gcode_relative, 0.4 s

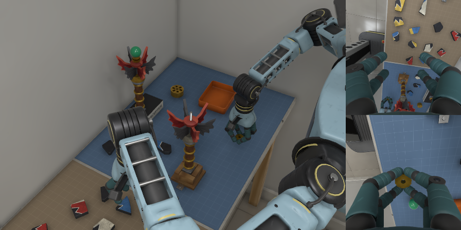R 351 -202 110, -1 0 -100, 100 -9 -1, 0, tips 19 -8 130, 19 8 130, -19 8 130, -19 -8 130. L 403 329 371, 0 0 -100, 99 15 0, 56, tips 18 36 131, 19 -36 131, -19 -36 131, -19 36 131. Base. Camera 76 737 1107, 36 -63 -68, -87 -50 0

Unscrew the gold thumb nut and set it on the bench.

T1 G91 G1 X0.4 Y-0.7 Z-59.1 A-0.4 B-0.1 C-2.6 S0.0
T2 G91 G1 X0.0 Y0.0 Z0.0 A0.0 B0.0 C0.0 S56.1
